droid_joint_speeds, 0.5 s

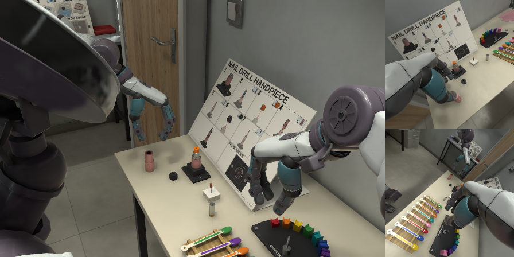R joints 139 55 -86 126 116 -62 -21, 542 -64 197, 1 0 -100, 0 100 0, 17, tips 21 39 153, 34 77 155, 9 77 154. L joints 59 116 -29 134 110 -34 11, 514 369 127, -9 -18 -98, -94 34 2, 38, tips 21 -28 154, 33 -87 155, 9 -86 155. Torso joints 280. Camera 155 -376 628, 48 72 -51, 84 -55 1

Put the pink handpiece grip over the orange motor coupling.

[0.00, 0.00, 0.00, 0.00, 0.00, 0.00, 0.00, 0.85, 0.000, 0.000, 0.000, 0.000, 0.000, 0.000, 0.000, 0.000, 0.000, -0.17, 0.23, -0.05, 0.21, -0.76, 0.28, 0.52, 0.75, 0.000, -0.009, -0.002, 0.000, 0.011, -0.002, 0.000, 0.009, -0.003, 0.000]
